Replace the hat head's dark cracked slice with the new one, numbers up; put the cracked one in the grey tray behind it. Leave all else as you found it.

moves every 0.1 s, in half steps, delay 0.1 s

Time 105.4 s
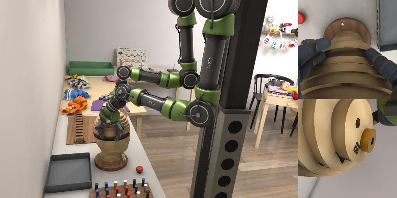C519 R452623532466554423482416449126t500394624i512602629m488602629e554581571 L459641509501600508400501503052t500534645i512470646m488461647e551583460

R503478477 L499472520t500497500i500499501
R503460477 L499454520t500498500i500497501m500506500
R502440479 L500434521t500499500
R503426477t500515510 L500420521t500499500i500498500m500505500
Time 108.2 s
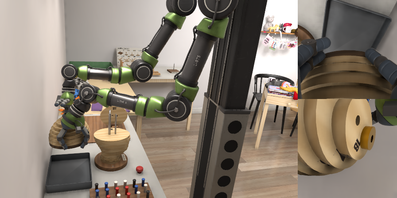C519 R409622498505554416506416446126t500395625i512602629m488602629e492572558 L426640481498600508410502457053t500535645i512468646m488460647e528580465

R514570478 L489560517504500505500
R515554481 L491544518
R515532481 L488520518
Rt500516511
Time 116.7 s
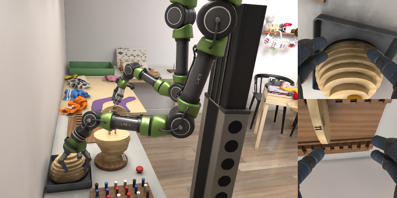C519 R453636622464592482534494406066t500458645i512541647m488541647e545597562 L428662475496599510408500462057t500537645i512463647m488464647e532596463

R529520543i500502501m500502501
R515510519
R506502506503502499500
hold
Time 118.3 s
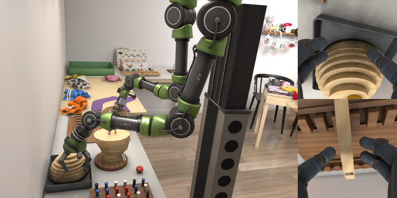C519 R455654631465593490525499403034t500475645i512525646m488525646e544597562 L428662475496599510408500462057t500537645i512463647m488464647e532596463

Rt500506499i500496499m500496499
Rt500502501i500497501m500497501
Rt500503501
Rt500503501i500496501m500496501
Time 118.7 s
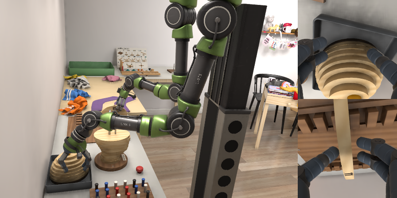C519 R455654631465593490525499403023t500480645i512521646m488521646e544597562 L428662475496599510408500462057t500537645i512463647m488464647e532596463

Rt500504500i500495500m500495500
Rt500505500i500494500m500494500
Rt500505500i500494500m500494500
Rt500505500i500495500m500495500
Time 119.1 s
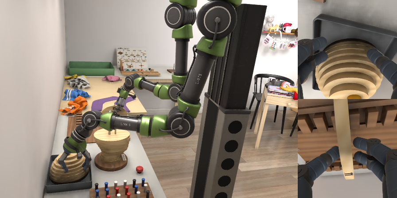C519 R455654631465593490525499403015t500484645i512516647m488516647e544597562 L428662475496599510408500462057t500537645i512463647m488464647e532596463

Rt500501500i500499500m500498500
Rt500511495i500491496m500491496
Rt500520489i500484492m500484492
Rt500526485i500479490m500479490
R503494499
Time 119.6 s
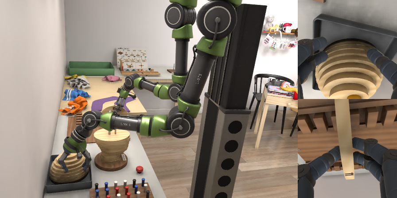C519 R455654631465593490525499403009t500487645i512513646m488513647e544597562 L428662475496599510408500462057t500537645i512463647m488464647e532596463

R503478499i500479490
R503456499t500524487m500479490
R500426500
R501406494497500501500
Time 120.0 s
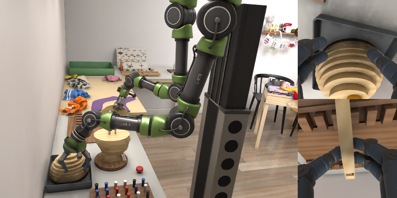C519 R455649631465593490525499403008t500488644i512513646m488513646e544597562 L428662475496599510408500462057t500537645i512463647m488464647e532596463

R503408465487500507500
R505424430473502513500
R509438407459504517500
R512444400451506519500
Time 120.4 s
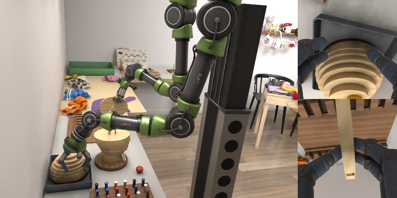C519 R455636625462591484524494403008t500488644i512513646m488513646e545597561 L428662475496599510408500462057t500537645i512463647m488464647e532596463

R515448404445506518500
R514452410444504516500
R513452416442504515500
R511452420443504513500
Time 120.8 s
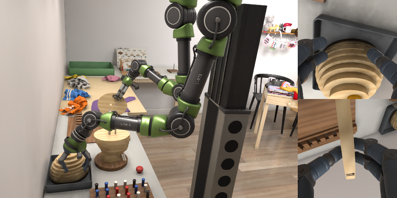C519 R456626608452578460523467409008t500488644i512513646m488513646e549596557 L428662475496599510408500462057t500537645i512463647m488464647e532596463

R510452422442502512500
R508452425442500510500
R509452428442496510500
R509452428442494508500
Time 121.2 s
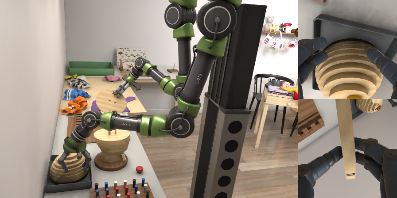C519 R458617593446556437525439425008t500488644i512513646m488513646e550595554 L428662475496599510408500462057t500537645i512463647m488464647e532596463

R508452430441490505500
R508456430443488501500
R507460431445484498500
R507466431446482494500
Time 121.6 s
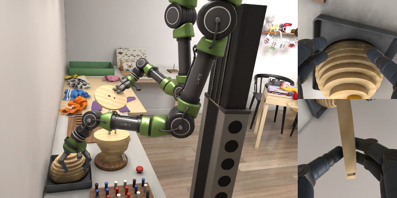C519 R459608580448529419530418451008t500488644i512513646m488513647e550595553 L428662475496599510408500462057t500537645i512463647m488464647e532596463

R505476430449478489500
R504484428451474485500
R502496424457470479500
R500506419461466475500
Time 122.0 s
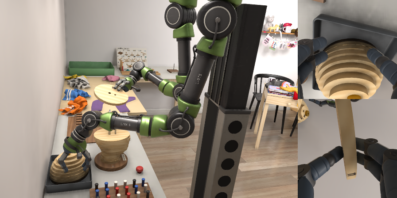C519 R460603565462501407527405488008t500488644i512513646m488513647e549596558 L428662475496599510408500462057t500537645i512463647m488464647e532596463

R499520411469462470500t500522488m500478489
R499528409476462469500
R500530419485468472500
R502524436492474480500
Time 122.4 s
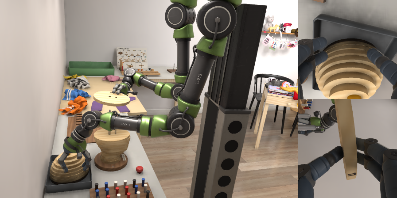C519 R460605551480489403512401509008t500488644i512513646m488513647e547597563 L428662475496599510408500462057t500537645i512463647m488464647e532596463

R505516462498484487500
hold
R503502495
hold
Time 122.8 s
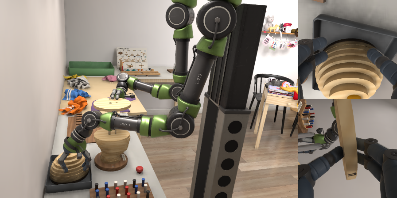C519 R460609543491487401501401513008t500488644i512513646m488513647e545597566 L428662475496599510408500462057t500537645i512463647m488464647e532596463

hold
R503510499499504502500
R502520496497506501500
R504530497497506501500
R504530497
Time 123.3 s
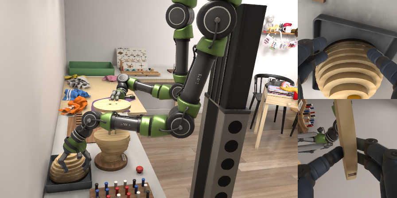C519 R460611542489487401502401513008t500488644i512513646m488513647e546597565 L428662475496599510408500462057t500537645i512463647m488464647e532596463

R503530499
R503532499
R501532498
R503530499t500522490i500478489
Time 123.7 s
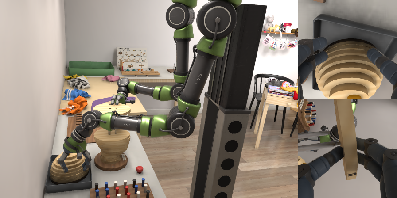C519 R460616542488486402502401514008t500488644i512513646m488513647e546597565 L428662475496599510408500462057t500537645i512463647m488464647e532596463

R503518499
hold
hold
hold
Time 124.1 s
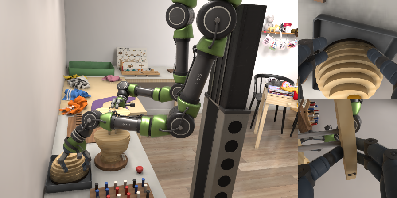C519 R460621542488486402502401513008t500488644i512513646m488513647e546597565 L428662475496599510408500462057t500537645i512463647m488464647e532596463

R502500501t500517492i500483492m500483492
R502502501t500506498i500494498m500494498
R502508501t500499500i500501500m500501500
R502514501t500498500i500502500m500502500
R502524501500498500500t500497500i500503500m500503500
R502532501t500496500i500504500m500503500
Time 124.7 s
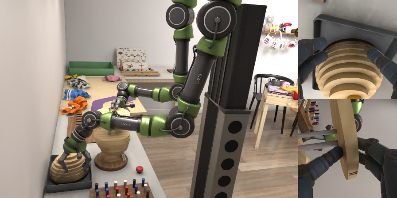C519 R460622542488486402502401514012t500486644i512515647m488515647e545597565 L428662475496599510408500462057t500537645i512463647m488464647e532596463

R503542504500496500500t500490501i500509500m500509500
R503544504t500488501
R503540504502498501500t500490501
R503532504503498499500t500496500m500502499
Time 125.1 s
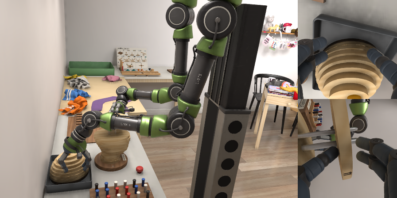C519 R460629543490486402502401514028t500477645i512522647m488522647e543598567 L428662475496599510408500462057t500537645i512463647m488464647e532596463

R502524508t500501500
R504518514
R504518518t500503500
R505520521
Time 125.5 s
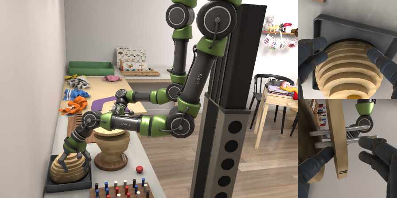C519 R460634544491487401501401513034t500473645i512524647m488524646e541598567 L428662475496599510408500462057t500537645i512463647m488464647e532596463

R504522522
R504522522
R505522521
R504520522
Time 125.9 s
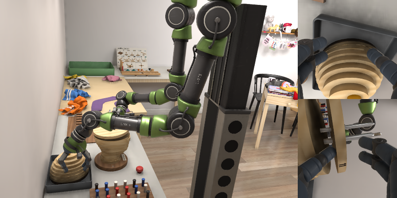C519 R461638548491487401501401513032t500475645i512524647m488524646e538598568 L428662475496599510408500462057t500537645i512463647m488464647e532596463

R505514530
R500506534
R480490525506498501500
R459478514512496502500
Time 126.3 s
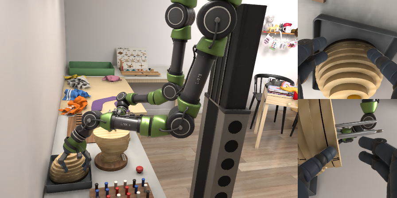C519 R461641554491487401501401513032t500475646i512524647m488524646e534598570 L428662475496599510408500462057t500537645i512463647m488464647e532596463

R462478503
R479486500506498501500
hold
R503498499
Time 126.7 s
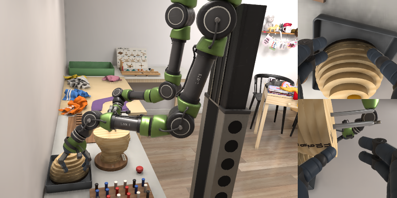C519 R455638555493492401502400507032t500475645i512524647m488524646e531598572 L428662475496599510408500462057t500537645i512463647m488464647e532596463

hold
hold
hold
hold
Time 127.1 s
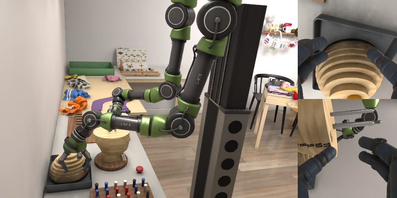C519 R455638555493493401502400507032t500475645i512524647m488524646e531598572 L428662475496599510408500462057t500537645i512463647m488464647e532596463

hold
R503500499
L503498499
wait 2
R461482488513494500500
R418466475525488500500
R390460455534482500500
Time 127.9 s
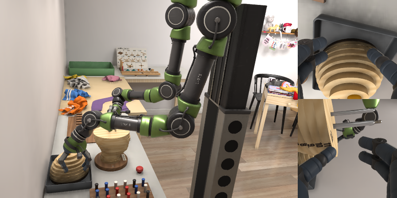C519 R454638555493495400501400505032t500475645i512524647m488524646e531598572 L429662475496599510408500462057t500537645i512463647m488464647e532596463

R388470438535482498500
R396482422535484498500
R404492413533486497500
R413502404532488499500
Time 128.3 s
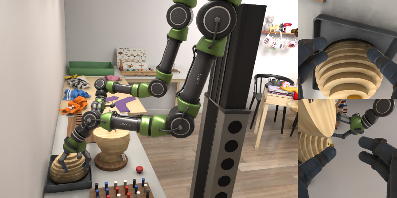C519 R434633545505515401501401485032t500475645i512524647m488524646e515596575 L428662475496599509408500462057t500537645i512463647m488464647e532596463

R419510401530490500500
R425520399527492501500
R427526398526496502500
R429536399525500504500
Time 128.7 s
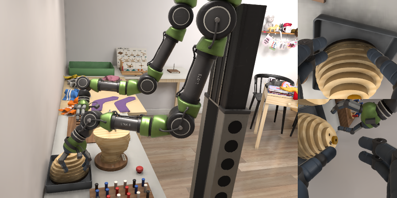C519 R419635528512533406502406467032t500475645i512524647m488524646e499591571 L429662475496599509408500462057t500537645i512463647m488464647e532596463

R432542405522504505500
R443542424518506505500
R457534445513508505500
R477520470
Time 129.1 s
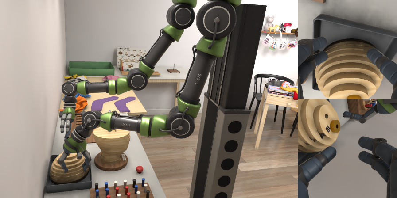C519 R406643511511546412504411454032t500475645i512524647m488524646e485584563 L428662475496599510408500462057t500537645i512463647m488464647e532596463

R490508488
hold
hold
hold
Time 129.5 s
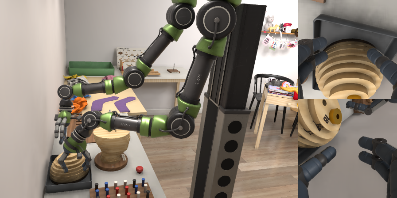C519 R403646507508549413504413452032t500475645i512524647m488524646e482581561 L429662475496599510408500462057t500537645i512463647m488464647e532596463

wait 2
Rt500491500i500508500m500509501
R504498500t500483500i500517500m500517501
Rt500476500i500524500m500524500
Rt500473500i500527500m500527500
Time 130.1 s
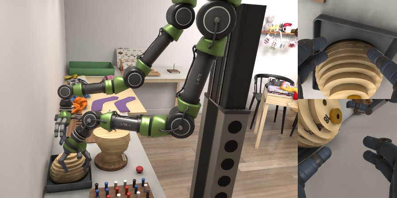C519 R403646507508549413504413452053t500464646i512534647m488534647e482581561 L428662475496599510408500462057t500537645i512463647m488464647e532596463

Rt500473499i500527499m500527499
Rt500473499i500528499m500524500
Rt500473494i500528494m500525495
Rt500473489i500528488m500529488
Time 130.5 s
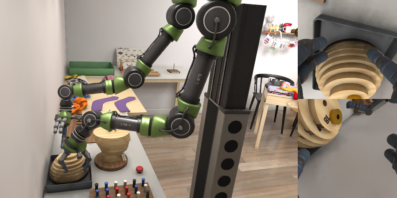C519 R403646507508549413504413452126t500427645i512573646m488569647e482582561 L428662475496599510408500462057t500537645i512463647m488464647e532596463

Rt500472483i500528483m500531483
Rt500478486i500522486m500525485
hold
Rt500495496i500506496
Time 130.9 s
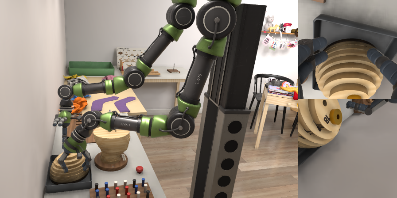C519 R403646507508549413504413452126t500400629i512599631m488599631e482582561 L428662475496599510408500462057t500537645i512463647m488464647e532596463

R504502497 L502504501m500501500
R509518482 L497526505t500496499i500503499m500504499
R516536470 L493550510t500499500i500501500m500501500
R519550465 L492570511t500496500i500504500m500504500
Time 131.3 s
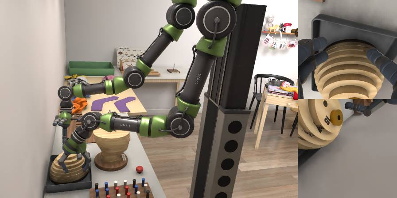C519 R404648505508549413504413452126t500397627i512602629m488602629e482581561 L428664475496599510408500462053t500536645i512465646m488466647e532596463

R517556468 L493574510t500500501i500501500m500499500
R513556480 L496568507
R508550489 L499556506t500501500m500499500
R513534484501502503500 L495534513501498503500
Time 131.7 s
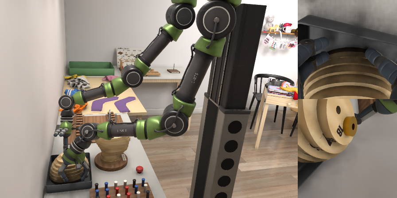C519 R406658500508548413504412452126t500397627i512602629m488602629e480579558 L426677477497599510408500462052t500535646i512466646m488466647e527595465

R517516477 L490512519501496503500
R521506473502504501500 L488498523502494501500
R521502473 L490494519500494500500
R520504475 L490492519502494501500
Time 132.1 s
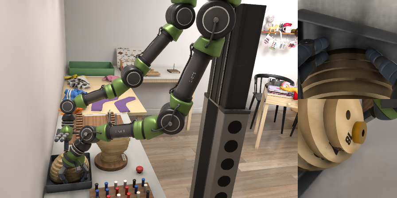C519 R407661497506550414505414450126t500395624i512602629m488602629e480579556 L425680479496600509409500459053t500535645i512466646m488464647e524594466

R519504476 L487492520
R518498483492504494500t500506505 L488486518
R517492484t500507507 L488480518m500504499
R516484486t500509508 L489472517
